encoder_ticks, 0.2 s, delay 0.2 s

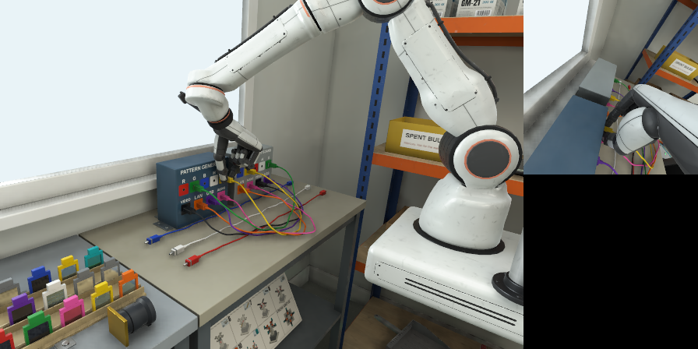R joints -22 31 94 -64 85 119, 643 73 122, 20 -3 -98, -16 -99 0, 3, tips 19 50 176, 26 83 179, 9 64 89, -14 61 79, -31 60 72. Torso joints 486. Base. Camera 5 783 427, 56 -77 -30, -79 -61 6
1796,2401,3121,1322,3020,3400,3,19,50,176,26,83,179,9,64,89,-14,61,79,-31,60,72,486,0,0,2048

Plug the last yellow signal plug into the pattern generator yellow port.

1795,2386,3150,1338,3016,3374,7,19,47,176,25,86,178,9,64,93,-14,61,81,-31,59,73,486,0,0,2048
